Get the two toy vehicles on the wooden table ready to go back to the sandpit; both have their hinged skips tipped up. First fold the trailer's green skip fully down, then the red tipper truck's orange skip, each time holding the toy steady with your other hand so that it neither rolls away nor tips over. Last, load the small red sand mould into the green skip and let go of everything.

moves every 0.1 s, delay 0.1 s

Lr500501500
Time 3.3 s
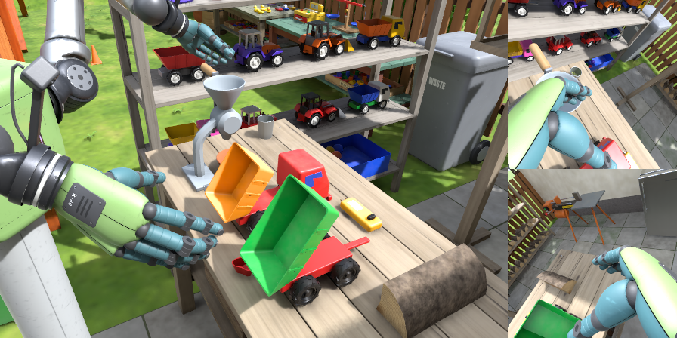C533 R482577342559552562565516426096t515488623i521606624m504606625r487607622l472604602e396610289 L489578497582555488505472404096t515512623i521394624m504394625r487393622l472396602e387526528

R503502503t500505501i500495501m500495500r500495500l500497502 L506499499500503499500t500494501i500506501m500506500r500506500l500504502e505507507
R508506508499499499500 L514497496500507497500t500489501i500511501m500512500r500512500l500509504e513517518
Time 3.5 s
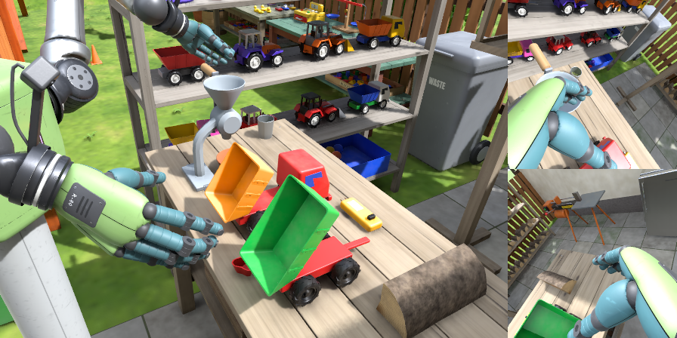C533 R482577342559552562565516426096t515488623i521605624m504606625r487606622l472604602e396611289 L489578497582555488505472404096t515512623i521395624m504394625r487394622l472396602e387526528

R514511514496498496500t500504501i500494501m500495500r500495500l500497502 L521499492501512495500t500488501i500512501m500512500r500512500e520530528
R518515518492497492500t500506500i500495500m500495500r500495500l500496502 L524501487503518492500t500488500i500512500m500512500r500512500l500504502e521538531
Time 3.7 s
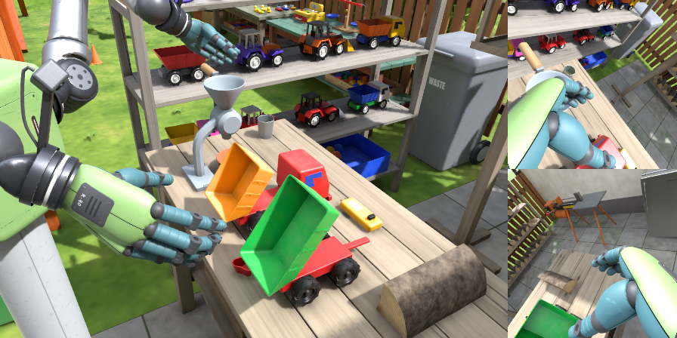C533 R485578344559552562566514426093t515493624i521601625m504602625r488602622l472602604e397611290 L493577495583553482497472404085t515503624i521404626m504403625r487403622l472402605e390529531

R519516519490496490500t500506500i500495500m500495500r500495500 L525503485505521491500t500488500i500511500m500512500r500512500l501506503e516534524
R518516519489495490500t500505500i500496500m500495500r500495500l500497501 L524504484506522490500t500493500i500504500m500507500r500506500l501509503e511526517
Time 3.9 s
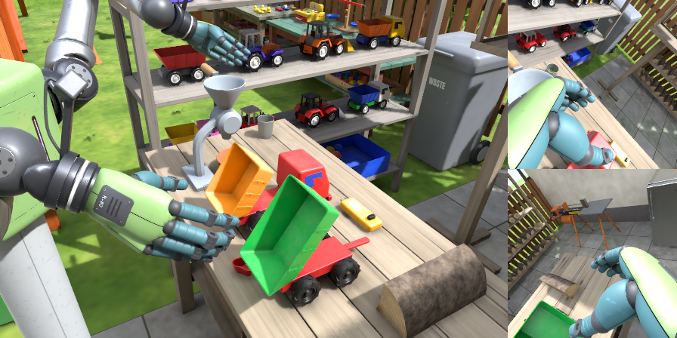C533 R489582348560552560568505427086t515496624i521597626m504599625r488599622l472599605e398613292 L499578492582549471481475405071t515496624i521411626m504410625r488410622l472404606e394537538

R515515517489495490500t500505500i500496500m500495500r500495500 L522505483506521490500t500487500i500505500m500503500r500505500l500510502
R513514517489496490500t500505500i500496500m500495500r500495500 L521506483506521490500t500499500i500502500m500502500l500504501
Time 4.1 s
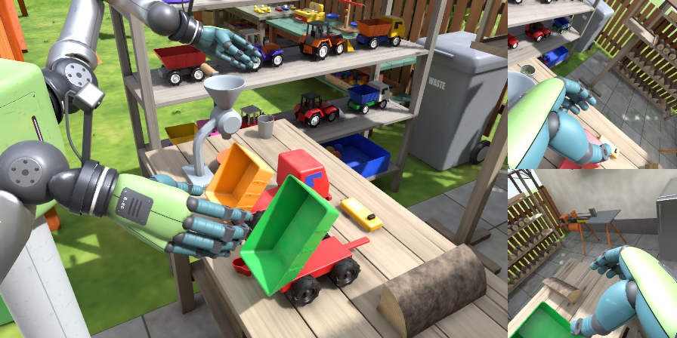C533 R493585352562553558571494430081t515499624i521594626m504596625r488596622l472597606e399616293 L504579488580544460465481408061t515491624i521414626m504415625r488415622l473412609e397543542

R512514517489496490500t500505500i500496500m500495500r500495500l501496502 L521506484507521489500t500499500i500504500m500504500r500503500l500503500
R511513516490495490500t500505500i500496500m500495500r500495500l501491503 L520507485508521489500t501487498i500507499m500505499
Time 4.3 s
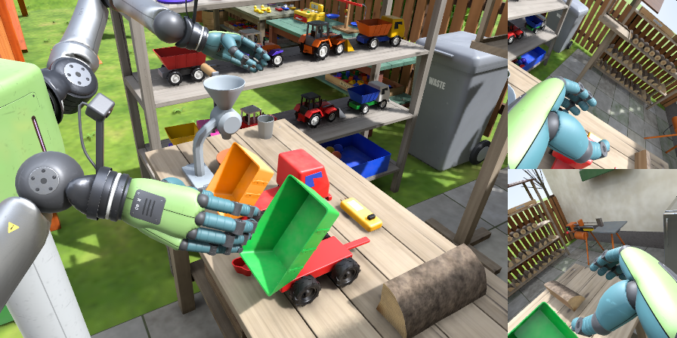C533 R496588356564553555572482433074t515503624i521591625m504592625r488592622l472597606e400619295 L508580483576541449449489415056t515487625i521417626m504416625r488417622l472414609e399548544

R510513515490495490500t500505500i500496500m500495500r500495500l500487503 L519507484508520489500t502471494i500514498m500508498
R510513515490495490500t500505500i500496500m500495500r500495500 L520507484508519489500t500503500i500499500m500500501
